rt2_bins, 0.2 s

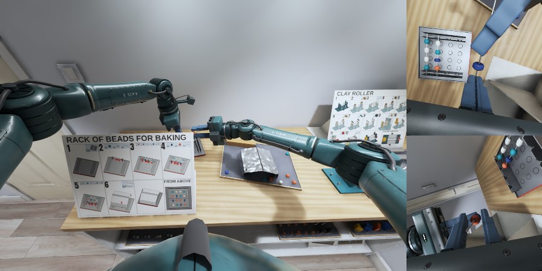R 589 9 178, 33 90 -29, -13 -26 -96, 24. L 581 73 171, 2 -20 -98, -100 -9 0, 1. Base. Camera 114 -4 570, 76 -3 -65, -4 -100 0

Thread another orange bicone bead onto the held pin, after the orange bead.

0 125 118 131 126 127 129 199 128 128 128 128 128 128 255 128 128 128
